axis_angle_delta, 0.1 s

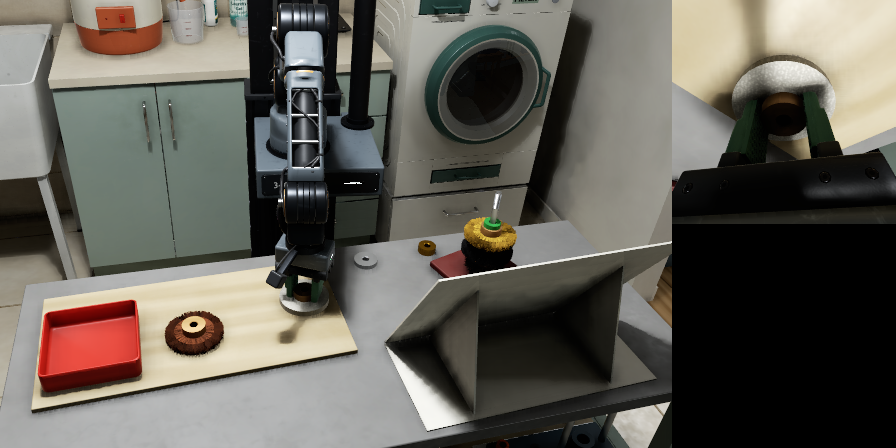R 576 -27 38, 0 0 -100, -39 -92 0, 36. Camera 1489 -114 814, -82 12 -57, 12 99 4

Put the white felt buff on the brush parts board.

position: 0.0 0.0 -0.2; rotation: -0.27 -0.84 0.47 0.1; gripper: 0.0
